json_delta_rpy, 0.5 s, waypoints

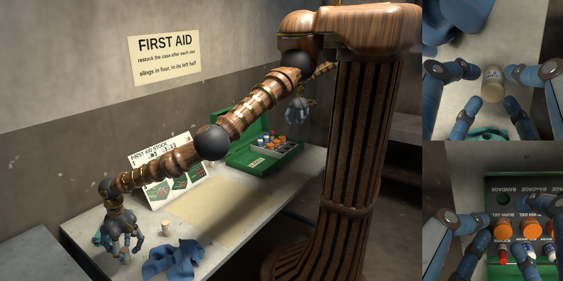R 348 -549 989, 0 0 -100, 79 62 0, 52, tips 0 -19 179, 52 0 179, 0 52 179, -17 0 179. L 516 798 865, 0 0 -100, -61 79 0, 52, tips 0 36 179, 36 0 179, 0 -36 179, -36 0 179. Base. Camera -291 1266 1678, 56 -73 -40, -81 -59 -5

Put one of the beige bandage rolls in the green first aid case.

{"right": {"position": {"x": 0.1, "y": -0.8, "z": -0.5}, "rotation": {"roll": 0.1, "pitch": 0.0, "yaw": 0.0}, "thumb": {"thumb_x": 0.0, "thumb_y": 0.1, "thumb_z": -0.1}, "index": {"index_x": -0.1, "index_y": 0.1, "index_z": 0.1}, "middle": {"middle_x": 0.1, "middle_y": -0.1, "middle_z": 0.1}, "ring": {"ring_x": 0.5, "ring_y": -0.1, "ring_z": 0.1}}, "left": {"position": {"x": -0.5, "y": 0.5, "z": -0.5}, "rotation": {"roll": -0.1, "pitch": -0.1, "yaw": 0.1}, "grip": 0.12, "thumb": {"thumb_x": 0.0, "thumb_y": -17.3, "thumb_z": -2.8}, "index": {"index_x": -19.5, "index_y": 0.0, "index_z": -3.6}, "middle": {"middle_x": 0.0, "middle_y": 18.2, "middle_z": -3.6}, "ring": {"ring_x": 18.2, "ring_y": 0.0, "ring_z": -3.6}}, "base": {"forward": -0.1, "left": -0.2, "turn_left": 0.0}}
